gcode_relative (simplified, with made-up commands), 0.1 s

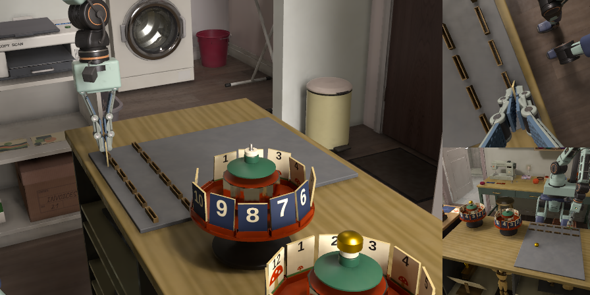R 380 142 63, -2 -13 -99, -99 10 1, 2. Base. Camera 119 -1088 582, 37 84 -40, 91 -42 -3

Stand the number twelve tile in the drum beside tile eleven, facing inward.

G91 G1 X0.7 Y-6.8 Z8.6 A0.0 B0.0 C0.0 S0.0
